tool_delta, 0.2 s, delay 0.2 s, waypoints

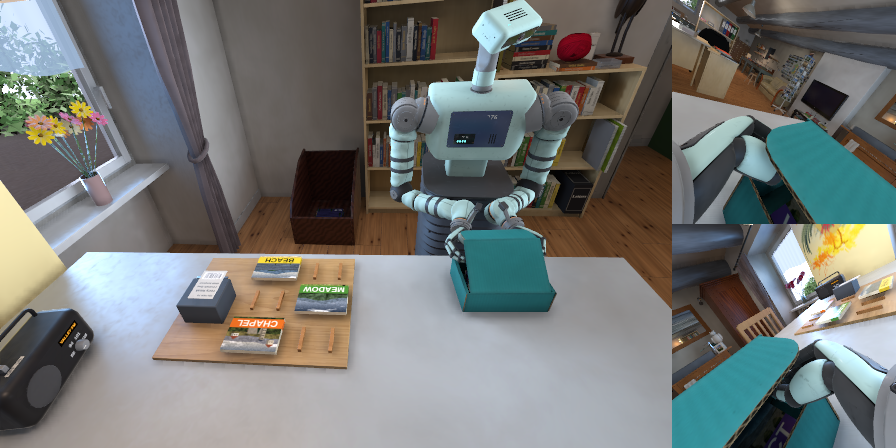R 336 652 721, 26 22 -94, -96 0 -27, 4, tips 14 32 104, 19 51 107, 4 45 105. L 516 647 702, -39 22 -89, -92 0 40, 0, tips 13 -32 103, 19 -46 105, 2 -43 105. Base. Camera 1494, -4 57 82, 100 8 0

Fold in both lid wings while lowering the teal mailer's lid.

R498496485500499500520t499488500i499511498m500514500 L498494498499499501499t499490497i498514494m501506496 B500500500
